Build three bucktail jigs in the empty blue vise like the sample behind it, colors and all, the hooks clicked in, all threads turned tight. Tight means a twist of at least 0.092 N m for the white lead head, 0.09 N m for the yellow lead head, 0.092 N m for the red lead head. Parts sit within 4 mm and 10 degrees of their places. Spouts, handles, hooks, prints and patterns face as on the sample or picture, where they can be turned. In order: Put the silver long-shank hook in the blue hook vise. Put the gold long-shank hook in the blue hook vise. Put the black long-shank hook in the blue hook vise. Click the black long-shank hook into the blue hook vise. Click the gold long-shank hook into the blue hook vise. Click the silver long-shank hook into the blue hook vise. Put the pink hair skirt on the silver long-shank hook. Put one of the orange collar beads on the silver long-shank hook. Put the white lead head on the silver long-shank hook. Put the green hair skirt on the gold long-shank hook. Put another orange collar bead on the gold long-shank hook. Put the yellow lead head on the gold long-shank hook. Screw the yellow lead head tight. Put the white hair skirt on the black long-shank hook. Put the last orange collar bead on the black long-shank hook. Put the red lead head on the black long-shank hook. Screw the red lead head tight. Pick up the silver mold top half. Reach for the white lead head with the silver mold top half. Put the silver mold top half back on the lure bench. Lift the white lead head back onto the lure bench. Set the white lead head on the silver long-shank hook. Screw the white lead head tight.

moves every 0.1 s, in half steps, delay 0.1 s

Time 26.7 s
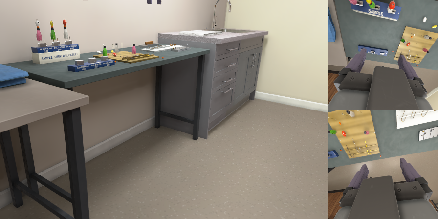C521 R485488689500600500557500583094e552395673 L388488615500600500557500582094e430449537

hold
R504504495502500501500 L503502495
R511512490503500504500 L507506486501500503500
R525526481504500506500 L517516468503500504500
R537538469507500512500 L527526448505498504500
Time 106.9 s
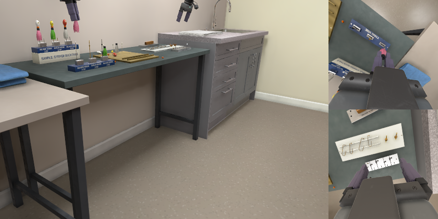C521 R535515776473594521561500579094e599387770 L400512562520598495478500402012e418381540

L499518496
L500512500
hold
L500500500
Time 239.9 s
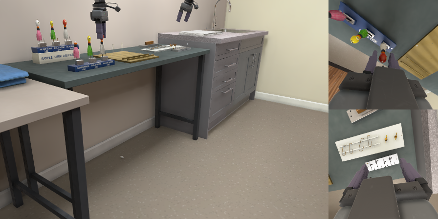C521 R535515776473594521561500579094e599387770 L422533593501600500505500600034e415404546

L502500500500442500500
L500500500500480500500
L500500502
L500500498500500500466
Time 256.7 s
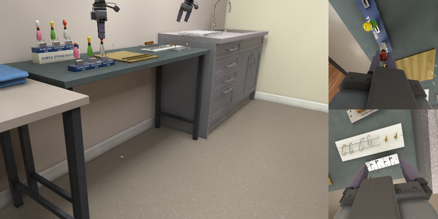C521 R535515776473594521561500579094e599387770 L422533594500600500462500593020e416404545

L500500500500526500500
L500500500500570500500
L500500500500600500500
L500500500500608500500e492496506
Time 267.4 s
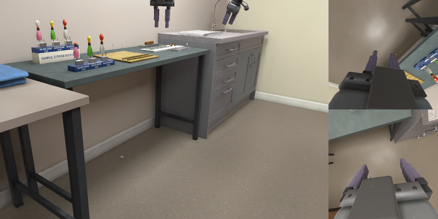C521 R612515723473594520560500580094e673387719 L500515539500600501402500520034e495390487

B471498500
B481499500
B490500500
hold
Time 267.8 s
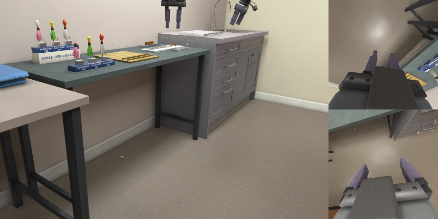C521 R622515716473594520560500580094e684387712 L510515533500600501402500520034e506390480

hold
hold
hold
hold
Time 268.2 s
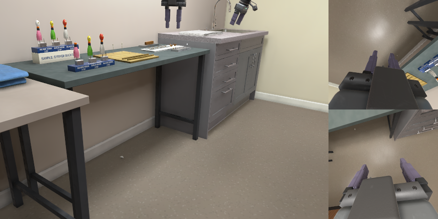C521 R622515716473594520560500580094e685387711 L510515533500600501402500520034e507390479

B502500501
B509498505
B519496511
B529495517
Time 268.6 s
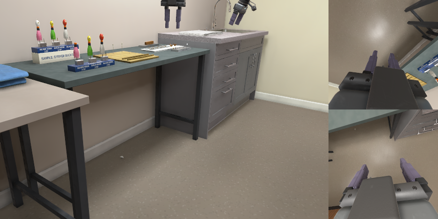C521 R619516718472594520559500581094e683387713 L509515533500600500402500519034e506390480

B538494522
B545492526
B552491530
B558490533
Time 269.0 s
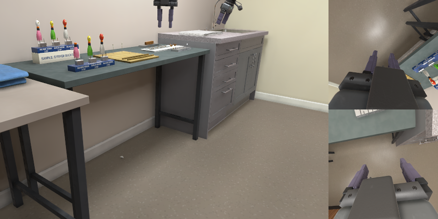C521 R597515731471594518553500585094e664387729 L500515540500600501401500512034e502390485

B563490536
B565489537
B566489538
B566490538
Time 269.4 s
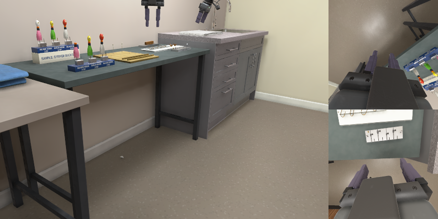C521 R561515749469594515544500590094e629387754 L486515548500600501400500501034e494390494

B564490537
B561490535
B556491533
B550492529
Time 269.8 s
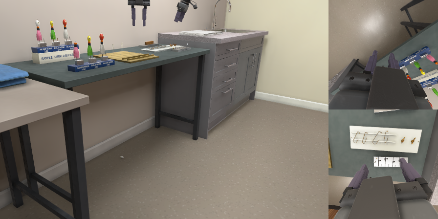C521 R523515763468594511533500594094e589387775 L471515555500600501401500490034e485390502

B542493525
B534494520
B525495515
B516497509
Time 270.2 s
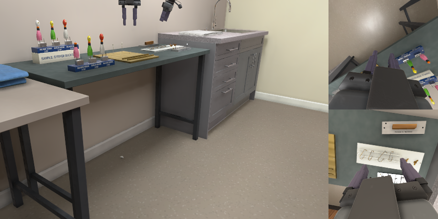C521 R498515770467594509526500596094e560387788 L461515558500600501402500482034e479390507

hold
hold
hold
hold
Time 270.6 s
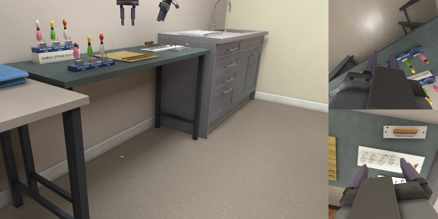C521 R494516770467594508525500597094e554387790 L460515558500600500402500481034e477390508

hold
hold
hold
R500508500e500508500 L500508500e500508500
R500522500e500522500 L500522500e500522500
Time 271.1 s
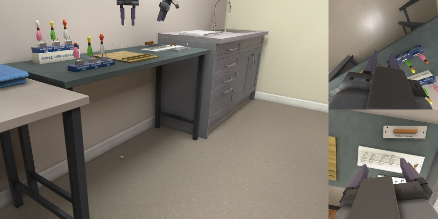C521 R494516770467594509525500597094e555387790 L460515558500600500402500481034e477390508

R500534500e500536500 L500534500e500536500
R500544500e498544499 L500544500e499544502
R500554500e494552501 L500554500e495550504
R500550500e497548500 L500550500e496546502
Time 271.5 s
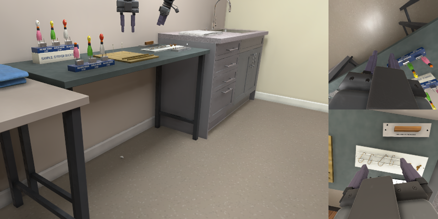C521 R494524770467594508525500597094e554394790 L460524558500600500402500481034e477398508

R500544500e500544500 L500544500e500542500
R499538502e500540500 L500540500e503540500
R500538500e500538500 L501538498e501538498
R502538501e500538500 L501538498e500538500
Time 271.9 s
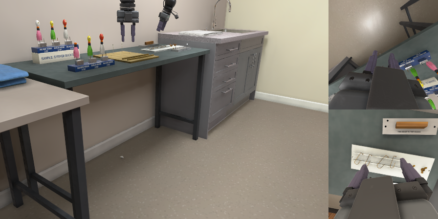C521 R494534770467594508525500597094e554405790 L460533558500600501402500481034e476408508

R500538500e500538500 L499538502e500538500
R500536500e500538500 L500536500e500538500
R500536500e503536500 L500536500e501536498
R500528500e506532499 L500528500e505534496
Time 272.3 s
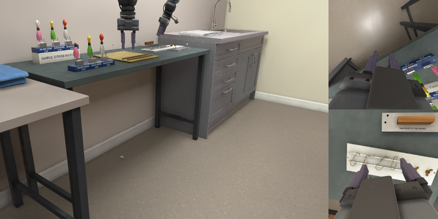C521 R494543770467594509525500597094e554413790 L460542558500600500402500481034e476416508

R500514500e506516499 L502514501e507520497
hold
hold
hold
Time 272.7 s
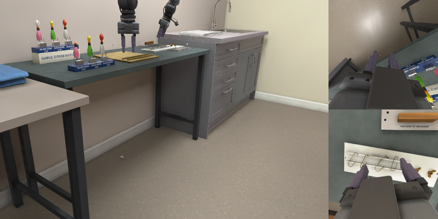C521 R494545770467594509525500597094e555417790 L460544558500600500402500481034e478420507

hold
R499498502504498498460
R498494503506494495460
R494488505510490493460
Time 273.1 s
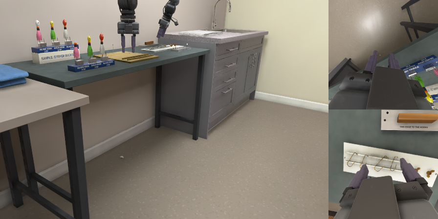C521 R494545771468594510524498597094e555417790 L460545558500600500402500481034e477420508

R494484513518486488500
R488484516522482486500
R483486517522480483461
R482490519521480481500
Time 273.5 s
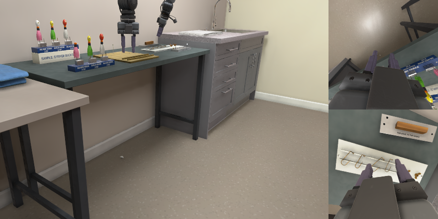C521 R492542773475595519512483598060e554418790 L460545558500600500402500481034e477420508

R481492523522480479500
R481494523522480479500
R479496522522480479500
R481498523521480478500
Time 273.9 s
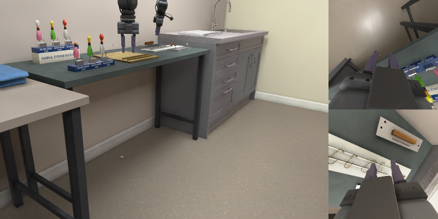C521 R488540778485594532493467594042e548423791 L460545558500600500402500481034e477420508

R479498522519480477500
R480498525517482476500e443532497
R480500525517482476500
R478500524519482474500
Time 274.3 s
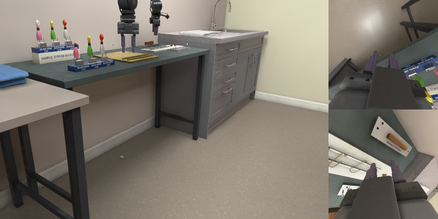C521 R483539784496590543472457586042e537431790 L460545558500600500402500481034e477420508

R482502522517482473500 L500500500
R481502521514482473500
R482502522514482473500
R482504522514482470500e428518481
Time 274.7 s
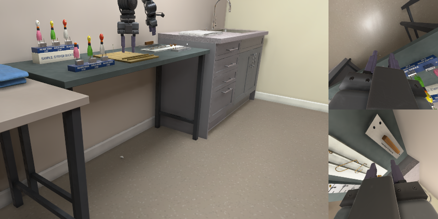C521 R479540788506584554452456575042e525438788 L460545558500600500402500481034e477420508

R482504519514484470500e405494479
R479502522514486470500e395480475
R480502525512486469500e402480469
R483504524510486468500e411486464
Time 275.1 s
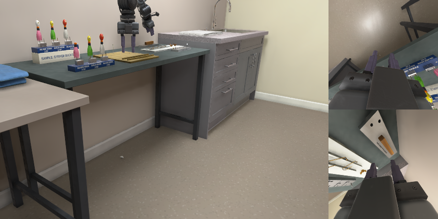C521 R475540793517576563433462564042e506438783 L460545558500600500402500481034e477420508

R484506523510486468500e420498458
R483508520509486470500e429510452
R483508520509488467500e435514449
R484510518507490466500e442522444
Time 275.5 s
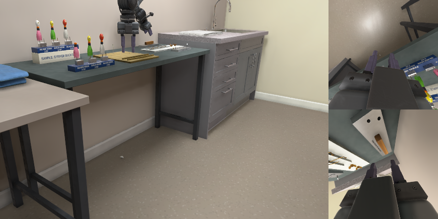C521 R471542798527565571419475554042e488437774 L460544558500600500402500481034e477420508

R486514517506490467500e450530443
R492516514506490470500e462538443
R496516512504492473500e470538449
R497512508504494481500
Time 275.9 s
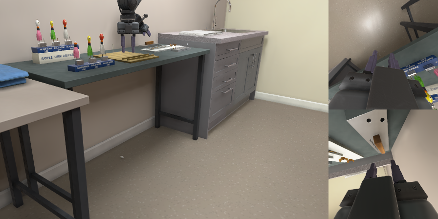C521 R469545802536554576412493547042e477443762 L460544558500600500402500481034e477420508

R497506505503496490500
R499504502501498496500
R500500500500500497500
R500500500
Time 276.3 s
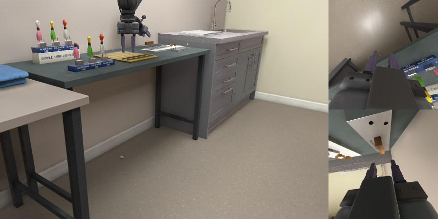C521 R468546803538550578410500545042e475448756 L460545558500600500402500481034e477420508

R500500500
hold
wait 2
R502512504
R504528505
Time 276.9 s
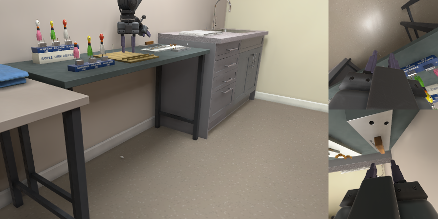C521 R468546803539550577411500545042e474448756 L460545558500600500402500481034e477420508

R505540506
R504546508
R504544508e515546476
R504536505e518540481
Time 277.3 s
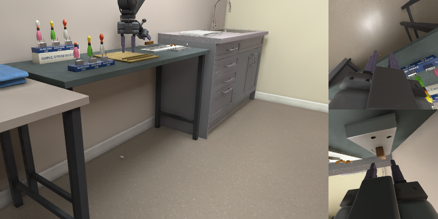C521 R469554805539550577411500545042e476455751 L460545558500600500402500481034e477420508

R503526507e515530486
R501518506e509520487
R500512503
hold
